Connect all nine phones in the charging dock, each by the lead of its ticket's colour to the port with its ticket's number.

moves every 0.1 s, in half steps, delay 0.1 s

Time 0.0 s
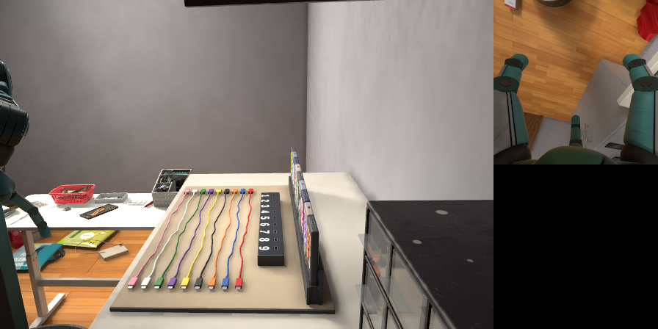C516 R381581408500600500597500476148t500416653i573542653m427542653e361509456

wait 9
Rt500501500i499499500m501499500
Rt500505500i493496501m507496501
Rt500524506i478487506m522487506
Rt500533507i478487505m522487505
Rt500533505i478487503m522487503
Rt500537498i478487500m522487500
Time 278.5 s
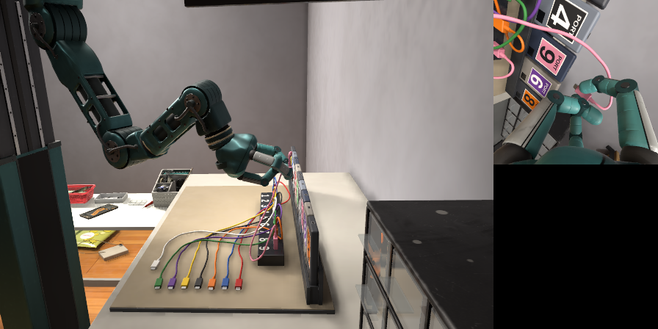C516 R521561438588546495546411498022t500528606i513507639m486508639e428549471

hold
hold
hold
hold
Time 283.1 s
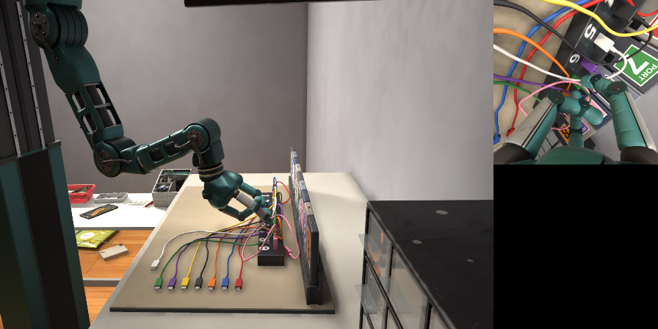C516 R507592455576565495565424496026t500529607i515509653m485509652e416558483

hold
hold
Rm500500501
hold
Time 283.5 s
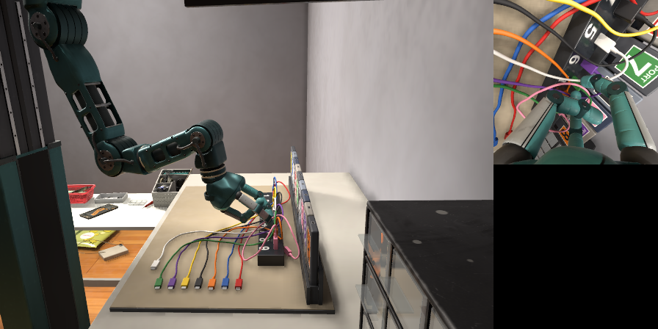C516 R508592455576565495565424496026t500529607i515509653m485509652e417558483

Ri496497501
Ri493496499m506496499
Ri493496498
Ri491495496
Ri492495496
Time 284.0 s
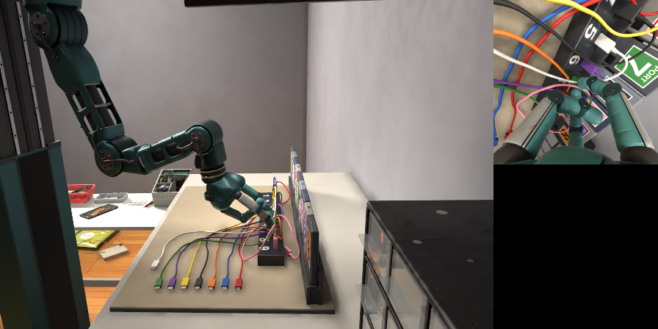C516 R508593455576565495565424496018t500529607i509505652m490506652e417558483

hold
hold
Rt500499498i495497497
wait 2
R498488500501498496500t500500498
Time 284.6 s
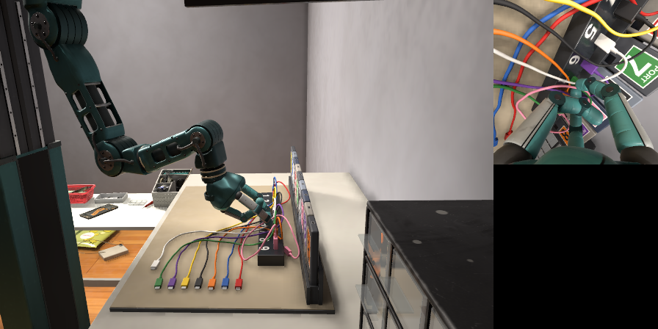C516 R508593455576565495565424496015t500529606i507504651m491505652e417558483

R494476501500498490500t500500498
R492464500499500486500
R491456498499500484500
R491448496500500480500t500500501
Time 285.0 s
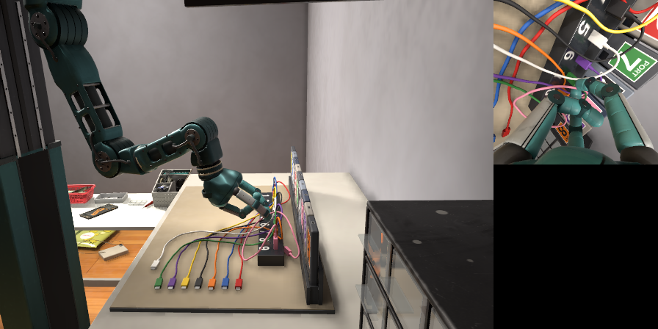C516 R507588455580560496560420497015t500529603i507504651m491505652e415559483

R492444493499500478500t500501502
R494442489499500478500t500500501
R493442487499500478500t500499498
R495442485499500478500t500499498
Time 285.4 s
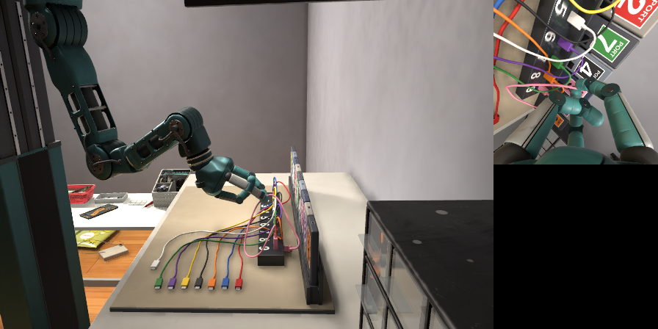C516 R506578454587550495550413497015t500529604i507504651m491505652e410560484

R497442484499500478500t500499498
R498442482500500480500t500500499
R498444480500500480500
R499444476498500480500t500500501
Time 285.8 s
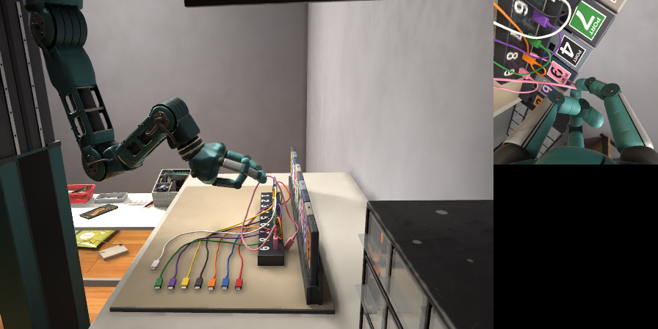C516 R505565450594535495534406498014t500528602i507504651m491505652e408561483

R499448476498500482500t500500501
R499452478499500484500t500501502
R500460482499500488500t500501502
R499476488
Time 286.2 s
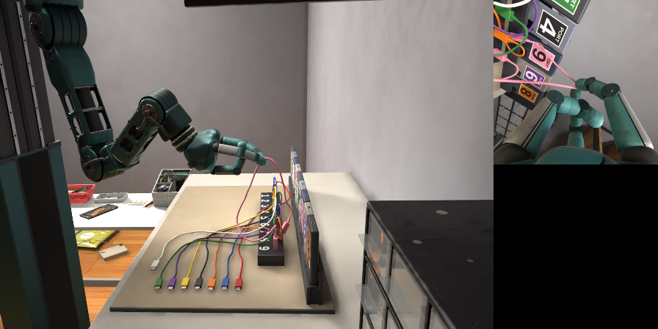C516 R505553446597523495522403499015t500528603i507504651m491505652e408560480

Rt500499498
R500500500t500499498
hold
Rt500500499
